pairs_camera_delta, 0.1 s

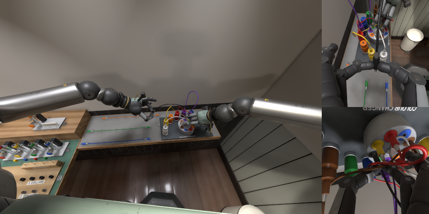R 215 82 706, -30 24 92, -95 4 -32, 0, tips 0 0 140, 23 62 147, 0 17 148, -23 54 148. L -43 32 603, 77 33 55, 11 78 -62, 4, tips 0 12 128, 23 -78 145, 0 -9 130, -23 -87 142. Base. Camera 1513, 0 -69 -72

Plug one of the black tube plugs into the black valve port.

R: position x=+3 y=+15 z=+12 rotation rx=-0.4 ry=+0.2 rz=-0.1 grip=+1 thumb thumb_x=+0 thumb_y=+11 thumb_z=-7 index index_x=+0 index_y=+0 index_z=+0 middle middle_x=+0 middle_y=-19 middle_z=-7 ring ring_x=+0 ring_y=+0 ring_z=+0 | L: position x=+0 y=+0 z=+0 rotation rx=-0.1 ry=+0.0 rz=+0.0 grip=-4 thumb thumb_x=+0 thumb_y=-16 thumb_z=-10 index index_x=+0 index_y=+0 index_z=+0 middle middle_x=+0 middle_y=+27 middle_z=-24 ring ring_x=+0 ring_y=-2 ring_z=-2 | base forward=+0 left=+0 turn_left=+0.0
